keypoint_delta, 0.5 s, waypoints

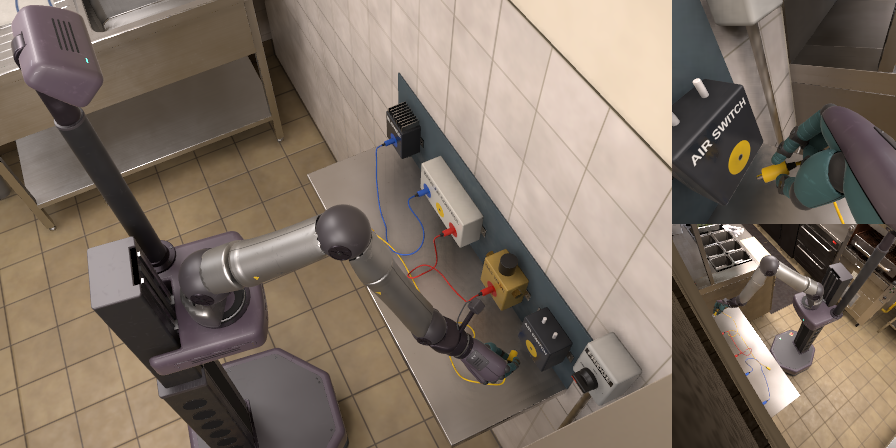R 276 1419 541, 60 73 34, 49 0 -87, 0, tips 6 36 123, 20 56 126, 6 45 63, -10 43 56, -22 42 51. Base. Camera 1541, -7 84 54, 100 9 0

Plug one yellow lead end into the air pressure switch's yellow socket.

R502500503502501497502500496t513510498i498490496m500500500r500500500l500500500 B500500500
